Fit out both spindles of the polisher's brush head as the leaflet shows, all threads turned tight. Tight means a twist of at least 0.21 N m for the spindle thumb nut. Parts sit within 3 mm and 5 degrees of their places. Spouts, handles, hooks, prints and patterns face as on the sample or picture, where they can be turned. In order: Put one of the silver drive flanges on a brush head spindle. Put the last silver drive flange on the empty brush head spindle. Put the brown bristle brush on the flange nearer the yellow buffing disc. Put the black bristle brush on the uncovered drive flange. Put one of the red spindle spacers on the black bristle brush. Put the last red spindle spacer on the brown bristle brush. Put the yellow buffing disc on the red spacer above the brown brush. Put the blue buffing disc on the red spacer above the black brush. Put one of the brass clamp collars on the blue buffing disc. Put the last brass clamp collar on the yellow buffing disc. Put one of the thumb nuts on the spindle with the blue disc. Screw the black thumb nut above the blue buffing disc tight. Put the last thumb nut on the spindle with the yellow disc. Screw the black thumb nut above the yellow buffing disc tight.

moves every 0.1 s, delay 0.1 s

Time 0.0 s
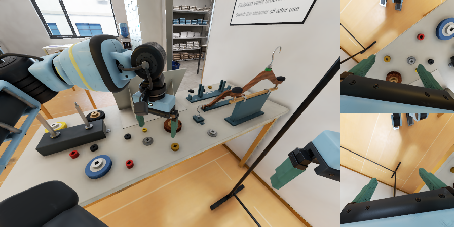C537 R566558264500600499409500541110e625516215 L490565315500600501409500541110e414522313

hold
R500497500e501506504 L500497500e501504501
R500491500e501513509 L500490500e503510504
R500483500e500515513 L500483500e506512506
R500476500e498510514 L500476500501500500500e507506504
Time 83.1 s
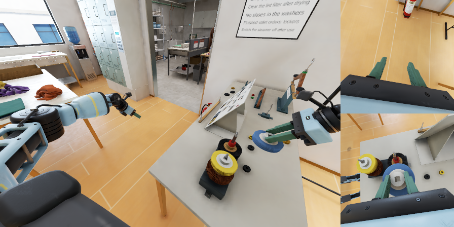C537 R588574316455582536561500579035e629541222 L444619407538582542574500433056e401556312

R496493502
R499498501500501500500
hold
hold
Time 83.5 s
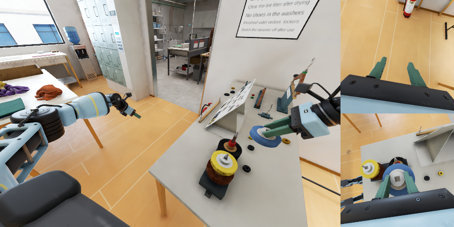C537 R586570317456582537564500577035e628539223 L444619407538582542574500433056e401556312

hold
R488501509
R476503519499499500500
R467505526
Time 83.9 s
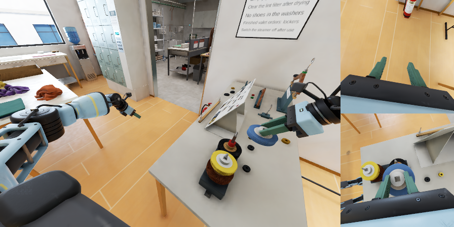C537 R582571320456582537564500577035e627539225 L444619407538582542574500433056e401556312

R467505526
R476508519500499499500
R487512511
R495515504
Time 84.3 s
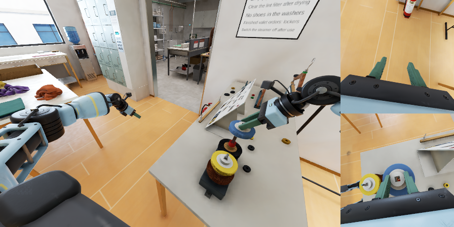C537 R571574329456583535562500578035e620540237 L444619407538582542574500433056e401556312

R499516501
R500516500
R500517500
R501522500e501507500
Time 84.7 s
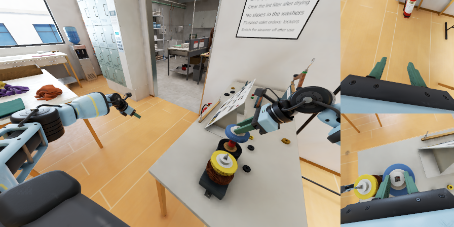C537 R570581330456583535562500578035e619543238 L444619407538582542574500433056e401556312

R501526500
R500523500
R500516500
R500508500
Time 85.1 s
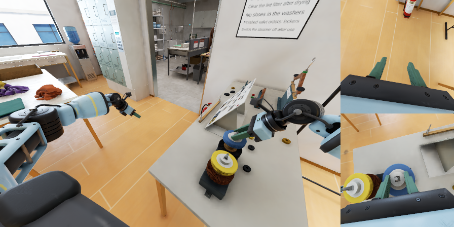C537 R570590330456583535563500578035e620546237 L444619407538582542574500433056e400556312

R500503500
hold
hold
R500501500500500500517
hold
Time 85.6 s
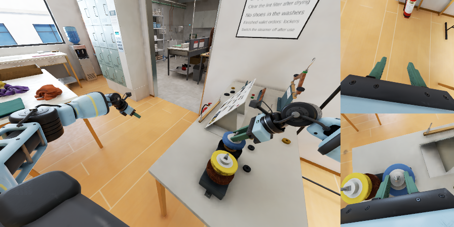C537 R570591330456582535563500578035e620547237 L444619407538582542574500433056e400556312

hold
hold
R503493497
R510483492
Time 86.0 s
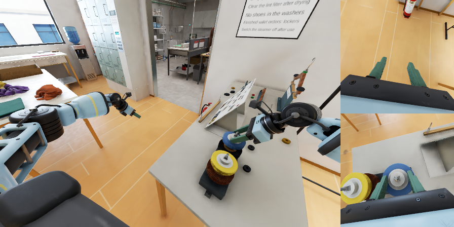C537 R570592330456582535563500578052e620548237 L444619407538582542574500433056e400556312

R515471489500500500504
R514463489
R508455493
R503451496
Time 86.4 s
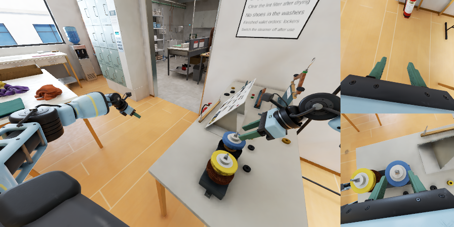C537 R575580326456582535563500578056e623543233 L444619407538582542574500433056e400556312

R500448499
R499448500e493473506
R500454500e493473504
R500464500e494480503
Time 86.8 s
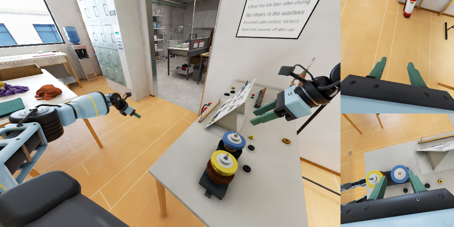C537 R576559325456582535562500578056e621533234 L444619407538582542574500433056e400556312

R500476500
R500488500
R500494500
hold
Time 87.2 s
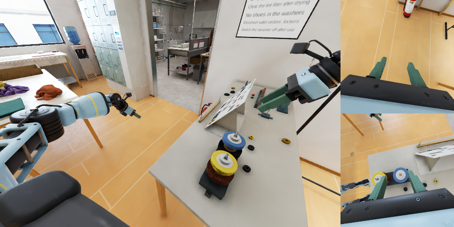C537 R576547325456583535563500578056e619527235 L444619407538582542574500433056e401556312

R500500500
hold
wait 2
B500502499
B500505498
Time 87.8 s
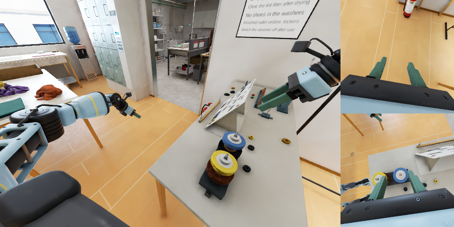C537 R576547325456582535562500578056e619527235 L444619407538582542574500433056e401556312

B500508496
B499511495
B499514494
B499516494
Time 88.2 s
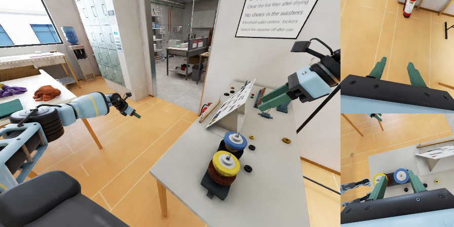C537 R576547325456582535562500578056e620527235 L444619407538582542574500433056e401556312

B500518493
B500520491
B499522490
B499525489
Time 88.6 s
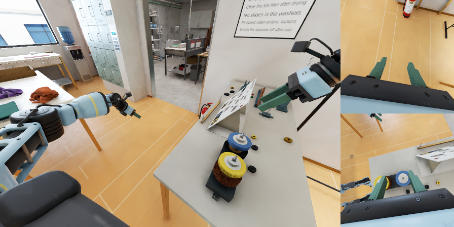C537 R576547325456582535562500578056e620527235 L444619407538582542574500433056e401556311

B499527489
B499529488
B499531487
B499532486
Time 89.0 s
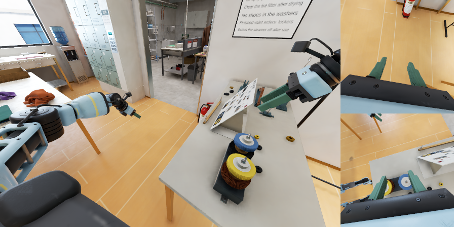C537 R576547325456582535562500578056e621527235 L444619407538582542574500433056e402556311

B499534485
B499535485
B499537484
B499538484
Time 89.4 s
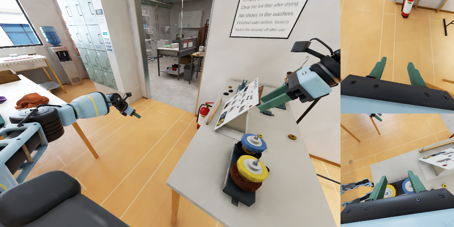C537 R576547325456582535562500578056e621527235 L444619407538582542574500433056e402556311

B499538483
B499539483
B499540483
B499540483
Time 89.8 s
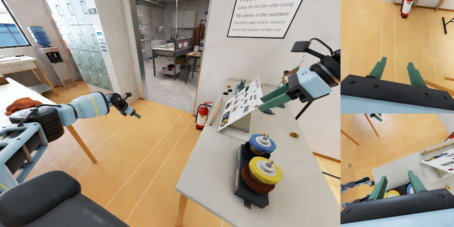C537 R576547325456582535562500578056e621527235 L444619407538582542574500433056e402556311

B499540483
B499540483
B499540482
B499540482
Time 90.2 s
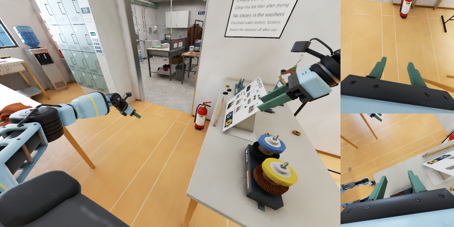C537 R576547325456582535562500578056e621527235 L444619407538582542574500433056e402556311

B499540483
B499539484
B499538484
B499536484
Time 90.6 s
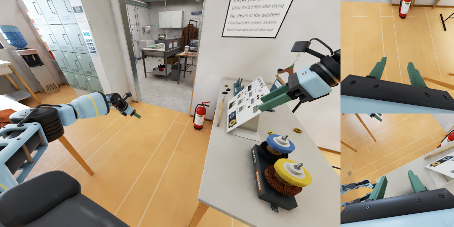C537 R576547325456583535562500578056e621527235 L444619407538582542574500433056e402556311

B499535485
B499534485
B499533486
B499531487
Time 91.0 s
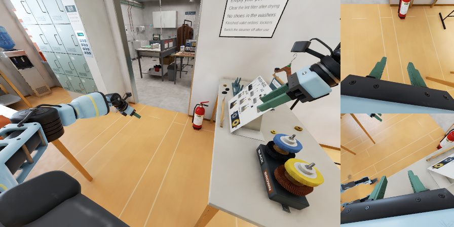C537 R576547325456582535562500578056e621527235 L444619407538582542574500433056e402556311

B499529488
B499527488
B499525489
B499523490
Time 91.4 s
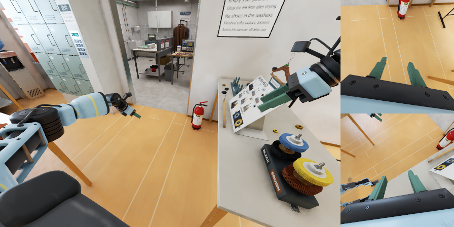C537 R576547325456583535562500578056e621527235 L444619407538582542574500433056e401556311

B499521491
B499518492
B499515493
B500513494
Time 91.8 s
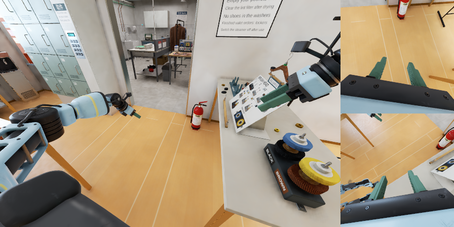C537 R576547325456583535562500578056e620527235 L444619407538582542574500433056e401556311

B500511496
B500508497
B500505498
B500503499
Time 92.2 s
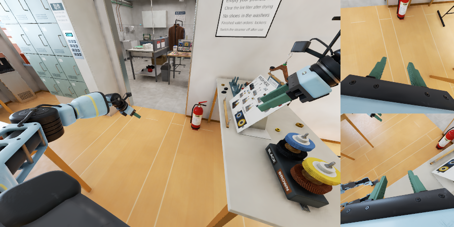C537 R576547325456583535562500578056e620527235 L444619407538582542574500433056e401556312

B502502500
B507505503
B515511506
B524517509
